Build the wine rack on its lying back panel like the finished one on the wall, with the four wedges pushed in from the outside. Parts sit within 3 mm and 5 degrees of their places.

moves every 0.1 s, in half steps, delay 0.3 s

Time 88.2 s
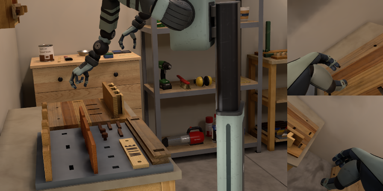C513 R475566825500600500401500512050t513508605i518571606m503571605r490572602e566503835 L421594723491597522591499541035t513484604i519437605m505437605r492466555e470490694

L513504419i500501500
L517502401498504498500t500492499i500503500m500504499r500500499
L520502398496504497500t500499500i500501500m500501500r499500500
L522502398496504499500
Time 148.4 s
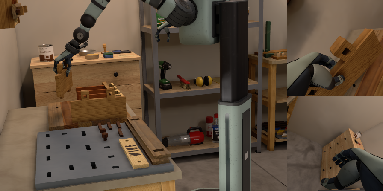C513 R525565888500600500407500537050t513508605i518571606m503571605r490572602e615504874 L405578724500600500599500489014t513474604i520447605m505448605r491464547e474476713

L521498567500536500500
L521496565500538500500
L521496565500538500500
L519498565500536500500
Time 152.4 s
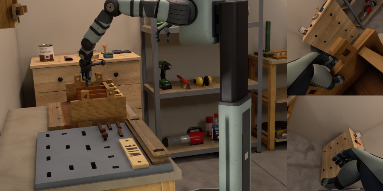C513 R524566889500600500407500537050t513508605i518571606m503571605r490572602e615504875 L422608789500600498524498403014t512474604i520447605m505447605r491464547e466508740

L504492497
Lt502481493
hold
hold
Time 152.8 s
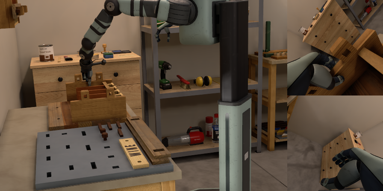C513 R525566888500600500407500537050t513508605i518571606m503571605r490572602e615504874 L422607789500600498524498403014t512474604i520447605m505447605r491464547e466508740

L500506498
L500514498
L503510496
L503504496t502486495i499506498m500508497
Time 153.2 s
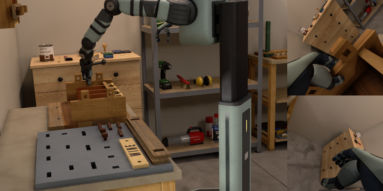C513 R525566888500600500407500537050t513508605i518571606m503571605r490572602e615504874 L422607789500600498524498403014t512474604i520447605m505447605r491464547e466507740

L503498496t501495499i500502500m500503499
L503496496t500501500i500499500m500499500
hold
Lt500501500i500499500m500499500
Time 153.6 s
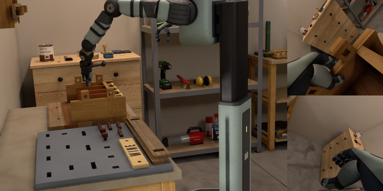C513 R525566888500600500407500537050t513508605i518571606m503571605r490572602e615504874 L422609789499600498523498403015t512474604i520447605m505447605r491464547e466509740

L502496498i500499500
L502492498t500503500i500497500m500497500
L502470498t500507500i500493500m500493500r500501502
L500444498t500508500i500493500m500492500r501502505
L500416498r501502506
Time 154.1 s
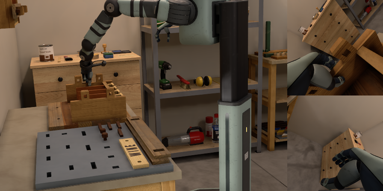C513 R525566888500600500407500537050t513508605i518571606m503571605r490572602e615504874 L422608789500600498524498403018t512476604i520445605m505445605r491464547e466509740

L503400496t501503500
L503392492500498500500i500499500r500500504
L504394484500496500500
L507402465500490500500
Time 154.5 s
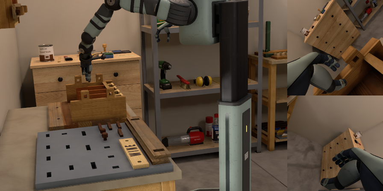C513 R525566888500600500407500537050t513508605i518571606m503571605r490572602e615504874 L422597789499600498524498403033t512483604i520438605m505438605r492466551e467499739

L510416441500482500500
L515440419502474500500
L517462401502468498500
L518482394500464498500
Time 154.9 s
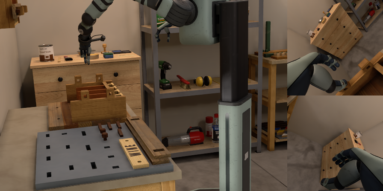C513 R525566889500600500407500537050t513508605i518571606m503571605r490572602e615504875 L423572784499600498530498405035t513484604i520437605m505437605r492466555e476476732

L518494394500464500500
L518498394500464500500
L518500395500464500500
L516500411500470500500
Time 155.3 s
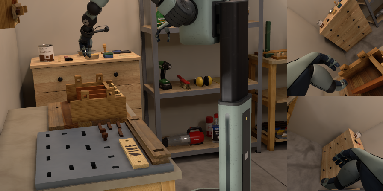C513 R525565888500600500407500537050t513508605i518571606m503571605r490572602e615504875 L427565763500600499553500415035t513484604i520437605m505437605r492466555e483465720

L513500431500478500500
L507500463500488500500e505496476
L502500488e499500490
hold
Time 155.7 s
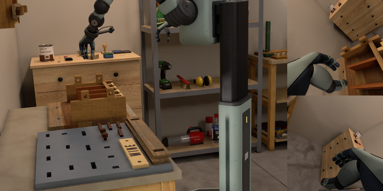C513 R525566888500600500407500537050t513508605i518571606m503571605r490572602e615504875 L431565742500600500572500431035t513484604i520437605m505437605r492466555e488461710

hold
hold
hold
hold
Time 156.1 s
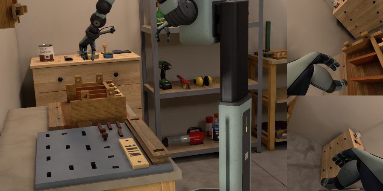C513 R525566888500600500407500537050t513508605i518571606m503571605r490572602e615504875 L431565739500600500574500433035t513484604i520437605m505437605r492466555e488461709

L500502498
hold
hold
hold
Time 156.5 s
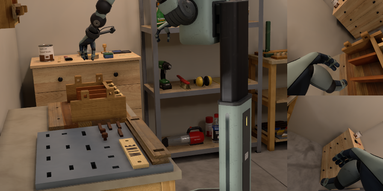C513 R525566888500600500407500537050t513508605i518571606m503571605r490572602e615504875 L431565739500600500574500433035t513484604i520437605m505437605r492466555e488461709

hold
B499501502
B498506509
B495512519
B492518529
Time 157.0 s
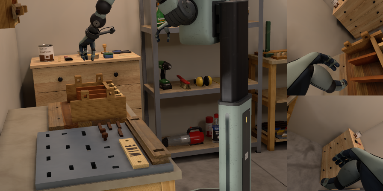C513 R525566888500600500407500537050t513508605i518571606m503571605r490572602e615504875 L431566739500600500574500433035t513484604i520437605m505437605r492466555e487461709

B489524538
B486530547
B484535555
B482538562
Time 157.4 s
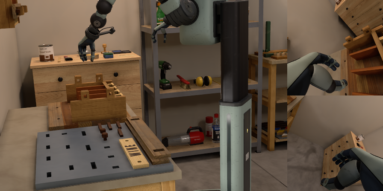C513 R517566881500600499405500532050t513508605i518571606m503571605r490572602e608504871 L432565728500600499578500437035t513484604i520437605m505437605r492466555e489461699

B480541567
B478544571
B477547576
B476548578
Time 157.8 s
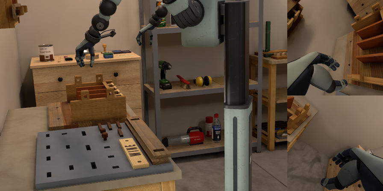C513 R492566847500600500401500514050t513508605i518571606m503571605r490572602e580504853 L437566680500600500588500453035t513484604i520437605m505437605r492466555e502461659

B476549580
B476549579
B477547576
B477546574
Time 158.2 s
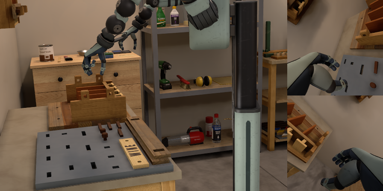C513 R473566808500600500400500493050t513508605i518571606m503571605r490572602e561504835 L454566633500600500596500472035t513484604i520437605m505437605r492466555e518461630

B478543571
B481539565
B483536558
B485532551
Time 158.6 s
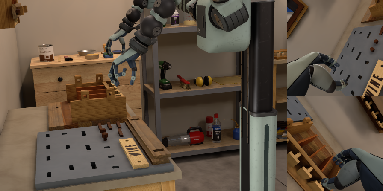C513 R462566757500600500405500470050t513508605i518571606m503571605r490572602e540504804 L484566583500600500600500495035t513484604i520437605m505437605r492466555e547461595

B488527543
B491522535
B493516525
B496509515
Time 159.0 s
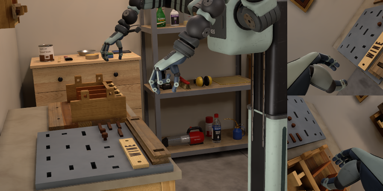C513 R462565718500600500412500453050t513508605i518571606m503571605r490572602e530504779 L515566551500600500599500514035t513484604i520437605m505437605r492466555e575461575

hold
hold
hold
hold
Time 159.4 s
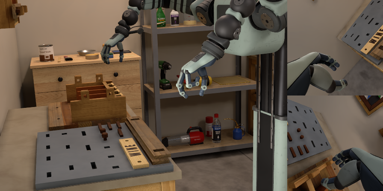C513 R464565700500600500416500446050t513508605i518571606m503571605r490572602e526504766 L532566538500600500598500522035t513484604i520437605m505437605r492466555e588461567

hold
hold
hold
hold
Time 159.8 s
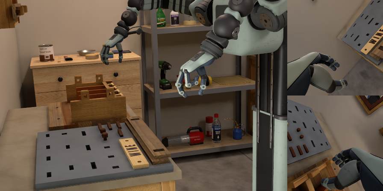C513 R463566702500600500416500446050t513508605i518571606m503571605r490572602e526504767 L530566539500600500598500522035t513484604i520437605m505437605r492466555e588461567

hold
hold
Rt500497500i500503500m500501500r500498500
Rt500492501i501509501m500506501r500485495
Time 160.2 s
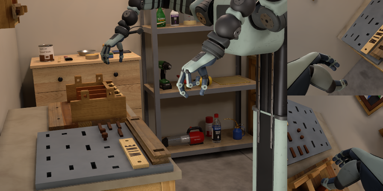C513 R463565701500600500416500446050t513508605i518571606m503571605r490572602e526504767 L531566539500600500598500522035t513484604i520437605m505437605r492466555e588461567

Rt500485500i502514500m501513501r501470482
Rt500485499i502512499m502516500r502466463
Rt500489498i501509498m502513499r502477462
hold
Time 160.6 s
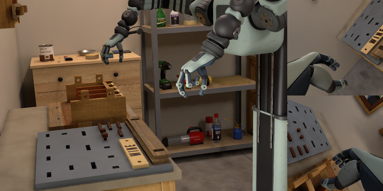C513 R463566701500600500416500446056t513505605i518575606m503573606r490567601e527504767 L531566539500600500598500522035t513484604i520437605m505437605r492466555e588461567

hold
Rr500500495
R505502495t500501501i500498501m500498500r500501496
R514514472500504500500t500504501i500495501m500495500
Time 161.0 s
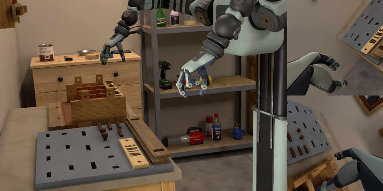C513 R463566701500600500416500446081t512490604i520588605m505589606r492533561e527504767 L531566539500600500598500522035t513484604i520437605m505437605r492466555e588461567

R523528449500506500500
R532540430500508500500t500505501i500495500m500495500
R535546420500510500500m500496500
R536548416500510500500
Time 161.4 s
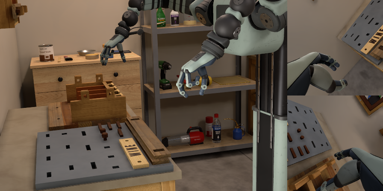C513 R465568697500600500415500447081t512491604i519585605m505587605r492534555e523500763 L531565539500600500598500522035t513484604i520437605m505437605r492466555e588461567

R538550416500510500500
R538550416498510500500t500501500e436492390
R537548418498510500500e441506381
R535548420500510500500i500498500m500498500e451510372
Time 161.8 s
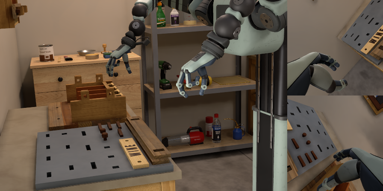C513 R472579679500600501411501454074t512495604i519581605m505582605r492534555e510492745 L531566538500600500598500522035t513484604i520437605m505437605r492466555e588461567

R533548418500510500500t500507501i500495501m500494500r500500498e460520363
R536548416500512500500t500499500i501500500m500499500r500500501e472528363
R536548416498512500500t500499500m500502500r500500501
R536550416498510502500i500503500
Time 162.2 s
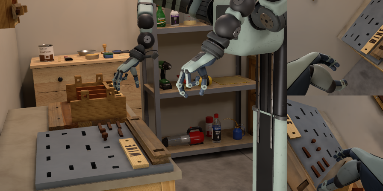C513 R480590661501600501408501460071t513497605i519580605m505581605r492534555e499494717 L531566539500600500598500522035t513484604i520437605m505437605r492466555e588461567

R535550418500510500500t500499499
R535548420500510500500
R533546422500510500500
R529542431500510500500e526558425
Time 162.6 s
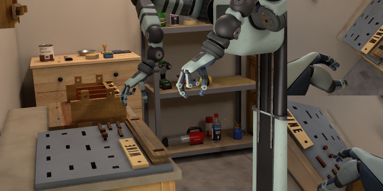C513 R488602642501600500405501468072t513497605i520581605m505581605r492534556e498503689 L531566538500600500598500522035t513484604i520437605m505437605r492466555e588461567

R523532447500508500500e526544445
R514518472e516524468
hold
hold
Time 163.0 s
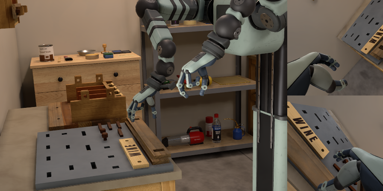C513 R494610626501600500403501475072t513497604i520582606m505582605r492534556e503512674 L531566538500600500598500522035t513484604i520437605m505437605r492466555e588461567

hold
hold
R502500502
R499512506
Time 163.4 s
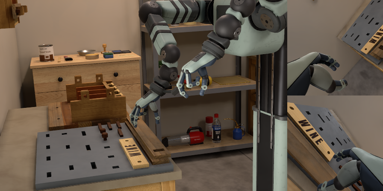C513 R496613622501600500403501476072t513497604i520582606m505582605r492534556e505515670 L531566538500600500598500522035t513484604i520437605m505437605r492466555e588461567

R496526512500502502500t500502500m500499500
R496532512t500503501
R499532510t500510501i500497500m500496500r500500499
R499530506t500503500i500498500m500497500r500500499
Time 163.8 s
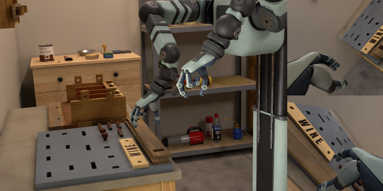C513 R496614623501600500403501476072t513497604i520582606m505582605r492534556e505516670 L531566538500600500598500522035t513484604i520437605m505437605r492466555e588461567

R499526504t500505500i500495500m500495500r499500500
R502516502i500493500m500495500r500500501
Rt500503500i500491500m500495500
Rt500503500i500497500m500495500
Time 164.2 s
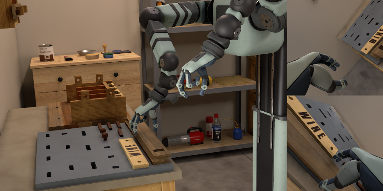C513 R495622624500600500403500477063t513503605i520579606m505578605r492534555e505522669 L531566538500600500598500522035t513484604i520437605m505437605r492466555e588461567

Ri500497500m500495500
Rt500504500m500498500r500500499
Rt501518499i500491500m500493499r500500498
Rt502531494i499485498m500487497r500500497
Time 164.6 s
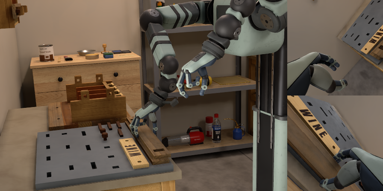C513 R495623624500600500403500477055t513505605i520572606m505573605r492534556e506522669 L531566538500600500598500522035t513484604i520437605m505437605r492466555e588461567

R502498502t502533493i499483498m500485497
R502488502t502533492i499481497m499483496r500500498
R502478502t502529494i499482498m499484497r500500498
R502474502t501525495i499486498m499486497r500500498
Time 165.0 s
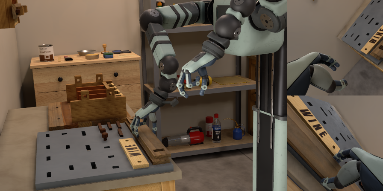C513 R495623624500600500403500477050t513509605i520571606m506572605r492534553e506523669 L531566538500600500598500522035t513484604i520437605m505437605r492466555e588461567

R502472502t501519497i499489499m500490498r500500498
R502470502t501514498i499492499m500493499r500500498
R500468502t501510499i499494500m500495500r500500498
R502480502t501508500i500496500m500497500r500500498
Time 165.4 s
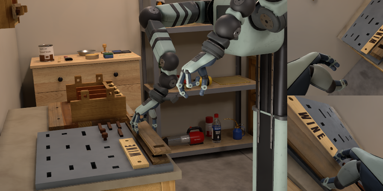C513 R495619624500600500403500477050t513508605i520571605m505571605r492534551e505520669 L531566538500600500598500522035t513484604i520437605m505437605r492466555e588461567

Ri500495500r500501498
R501498504t500511499i500493499m500495499
Rt501516499i499491500m500493499
R502494502t501521497i499489499m500490498r500501499
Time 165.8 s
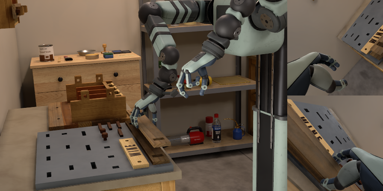C513 R495615624500600500403500477052t513506605i520571605m505571605r492534549e505516670 L531566538500600500598500522035t513484604i520437605m505437605r492466555e588461567

R502470502t501520498m500491499
R502442502
R499416506t501518498i499490499e495444520
R498404514t501516499i499491500m499493499e494436531
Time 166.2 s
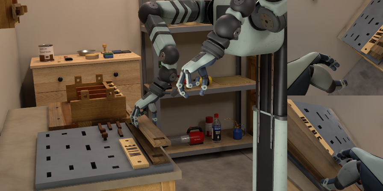C513 R495612624500600500403500477051t513507605i520570605m506571605r492535547e505514670 L531566538500600500598500522035t513484604i520437605m505437605r492466555e588461567

R489410537t501515499i499492500e491432549
R479428564r500501500e493426564
R470452587i500492499m500493499e491440580
R467474598t501519498i500490499m500492498e485466595
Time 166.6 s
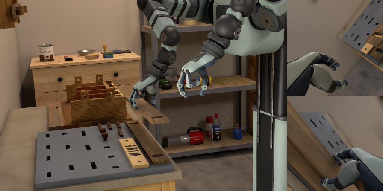C513 R494594628500600500403500477051t513507605i519570606m505571605r492536547e503500677 L531566538500600500598500522035t513484604i520437605m505437605r492466555e588461567

R464488600e484486605
R464496600502500500500e487498609
R464500600t501517498i499491499
R465498598m500493499
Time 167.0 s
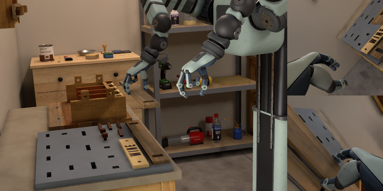C513 R486587648500600500403500477051t513507605i520570605m505570605r492537547e500490698 L531566538500600500598500522035t513484604i520437605m505437605r492466555e588461567

R464498600t501516498i499492499
R466498600m500494499
R464498600t500515499
R462500600502500500500t500514499i500493500m500494499e547536617
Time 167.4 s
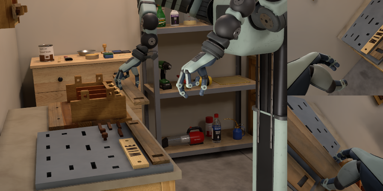C513 R478587667500600501403500477051t513507605i519570605m505570605r492537547e500491718 L531566538500600500598500522035t513484604i520437605m505437605r492466555e588461567

R465500598t500513499m500495499
R465498598t500512500
R462498600502500500500
R464498600t501513499
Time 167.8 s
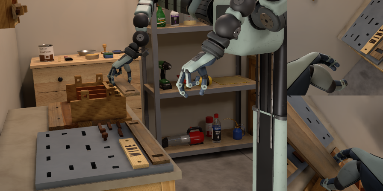C513 R469587689500600502403501477051t513507604i520571605m505571605r492537547e508497745 L531566539500600500598500522035t513484604i520437605m505437605r492466555e588461567

R465498598t501517498i499492499m500493499
R463498598t501520498i499490499m500491499
R463498598
R465498598502500500500t501518498m500492499
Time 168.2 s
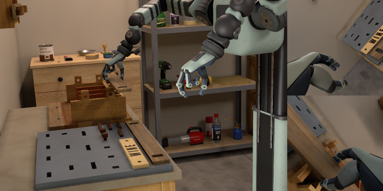C513 R461587711500600503403501478051t513506605i520570605m505571605r492537547e522506764 L531566539500600500598500522035t513484604i520437605m505437605r492466555e588461567

R465500598t501516499i500491500m500493499
R465500592t501515499i500492500
R474506571
R483512550t501515499m500494499
